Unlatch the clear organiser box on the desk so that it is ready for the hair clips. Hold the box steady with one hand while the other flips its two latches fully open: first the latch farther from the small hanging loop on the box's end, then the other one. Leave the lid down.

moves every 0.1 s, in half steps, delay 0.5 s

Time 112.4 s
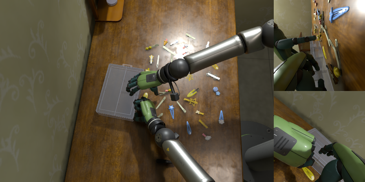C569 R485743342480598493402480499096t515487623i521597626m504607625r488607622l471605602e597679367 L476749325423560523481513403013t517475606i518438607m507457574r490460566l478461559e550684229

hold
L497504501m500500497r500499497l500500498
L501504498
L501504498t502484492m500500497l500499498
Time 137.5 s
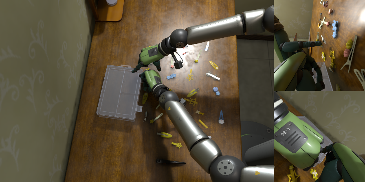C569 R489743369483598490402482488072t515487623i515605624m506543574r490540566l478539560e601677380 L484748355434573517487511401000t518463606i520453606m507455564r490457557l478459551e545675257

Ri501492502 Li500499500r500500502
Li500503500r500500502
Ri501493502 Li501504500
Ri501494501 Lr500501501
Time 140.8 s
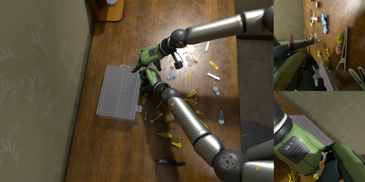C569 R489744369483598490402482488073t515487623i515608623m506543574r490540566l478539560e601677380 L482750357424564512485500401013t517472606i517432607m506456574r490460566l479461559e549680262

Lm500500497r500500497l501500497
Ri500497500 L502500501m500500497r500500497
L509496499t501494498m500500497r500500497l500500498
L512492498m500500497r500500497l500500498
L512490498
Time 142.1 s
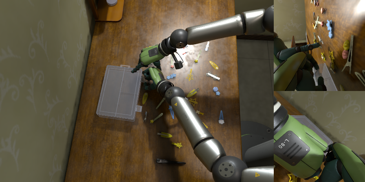C569 R489744369483598490402482488073t515487623i515608622m506543574r490540566l478539560e601677380 L485746357424564512485500401010t518471606i517434608m506456564r491460557l479460552e547679257

Ri501496501 L498496499t501494498i501506498
L498494499
L497494501
L497496501
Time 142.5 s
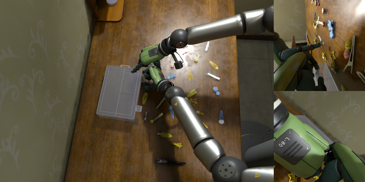C569 R489744369483598490402482488073t515487623i515608622m506543574r490540566l478539560e601677380 L485746357424564512485500401011t518471606i518434608m506455563r490459556l478459551e547679257

Li501507497
Lt501493498i501508496
Lt501492497i501509496
Lt501491497i501510495
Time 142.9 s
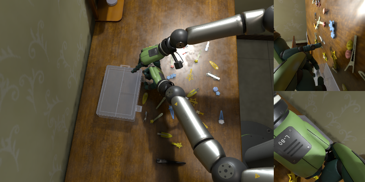C569 R489744369483598490402482488073t515487623i515608622m506543574r490540566l478539560e601677380 L486745356424564512485500401011t518470606i518434608m506455563r490457556l478459551e547678256

Lt501495499i501505498
Lt501500500i501500500
Ri500496501 Lt500501500i500499500
L500500500t500502500i500498500
Ri500495501 Lt499502500i499498500
Ri501495501 Lt499503500i499497500
Lt499508501i499492500m500501505r500502503l500501503
Lt498510500i499491499m500502507r500502506
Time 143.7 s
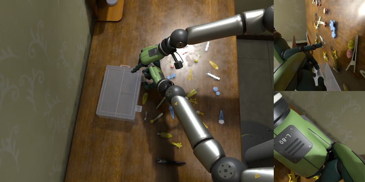C569 R489744369483598490402482488073t515487623i515608622m506543574r490540566l478539560e601677380 L485744357424564512485500401012t518471607i518434608m506455563r490457556l478459551e546678256

Lt498508501m500501508r500500505l501503504
Lt499504500m500500506r500500503l501501504
L497502501m500500504r500500502l501501504
Lm500500503r500500502
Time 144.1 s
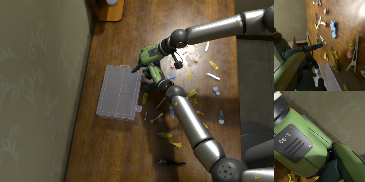C569 R489744369483598490402482488073t515487623i515608622m506543574r490540566l478539560e601677380 L486744356424564512485500401016t517474606i517431608m506455563r490457556l478459551e546678256

L502502501r500500502l500500502
L507504499r500500502
R510522502 L517504496l500500501
R508512501t500501500 L528506495r500501501
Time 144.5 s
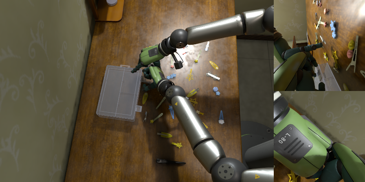C569 R489744369483598491402482488073t515487623i515608622m506543574r490540566l478539560e601677380 L486744356424564512485500401029t515483607i516423607m506457571r490458562l479461556e546678256

R504500500i501494502 L537500483i500499500r500501501
R501486498i500494502 L537488468
R497468497t501506502 L538470451
R496450498t501502501 L533448431
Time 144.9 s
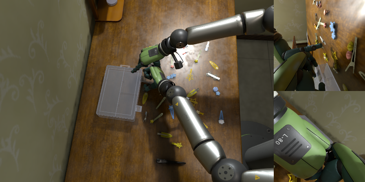C569 R489744369483598490402482488074t515487623i515609622m506543574r490540566l478539560e601677380 L487744356424564511485500401029t516484607i516423607m506457574r490459565l479461559e546678255

R497438501i499505498 L533430427
R503442503t500499500i499506498 L529418430e484448413
R508438508 L522422442
R518428514e519468553 L515438454
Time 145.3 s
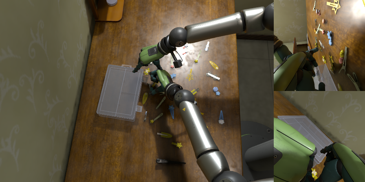C569 R490741369487599491402486488070t515487622i516601625m506543574r490540566l478539560e601675381 L494742351424564512485500401029t516484607i516422607m506457574r490460566l479461559e547681247

R528418522 L510458472
R538422529i500503499 L505480489
R540434530
R535450525
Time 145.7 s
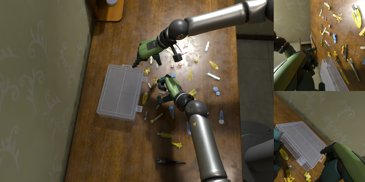C569 R490729369489599492402488488069t515488623i515601625m506543574r490540566l478539560e601670386 L501727336424564512485500401029t516484607i516422607m506457574r490460566l479461559e545674228

R525470517
hold
hold
R498500499
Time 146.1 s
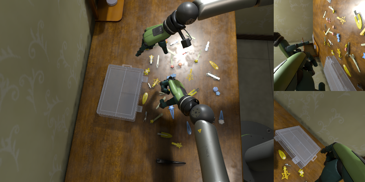C569 R496712375488599492402487488071t515488623i515604624m506543574r490540566l478539560e607664399 L503720331424564512485500401029t516484607i516422607m506457574r490460566l479461559e544668220

hold
hold
hold
L500498500
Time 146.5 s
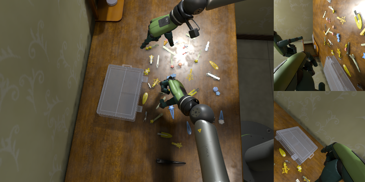C569 R501706378489599492402488487071t515488623i515606624m506543574r490540566l478539560e612661405 L503720331424564512485500401029t516484607i516422607m506457574r490460566l479461559e544668220

hold
hold
hold
hold
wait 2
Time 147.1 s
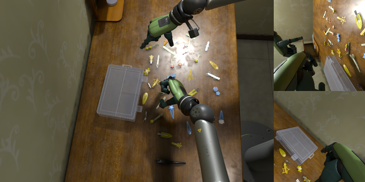C569 R501706378489599491402488487071t515488623i515606624m506543574r490540566l478539560e612661405 L503719331424564512485500401029t516484607i516422607m506457574r490460566l479461559e544668220

hold
hold
hold
hold
